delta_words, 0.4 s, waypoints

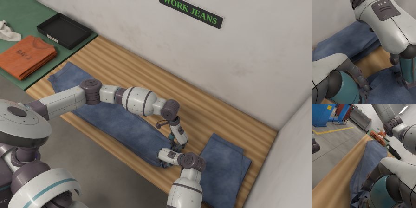R 100 1296 554, -8 98 18, -80 -18 57, 0, tips 22 50 152, 30 71 154, 6 70 154. L 155 1294 651, -21 98 2, -81 -18 56, 0, tips 23 -54 150, 33 -70 154, 6 -68 153. Base. Camera 1348, 4 81 58, 100 -4 0

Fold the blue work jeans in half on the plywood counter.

R left 10 up 47 away 8 tipnear 1 tipright 2 close 1t501510497i500491497m500498499 L left 11 up 46 away 7 tipnear 1 tipright 1t503474488i496522491m500507496 B500500500
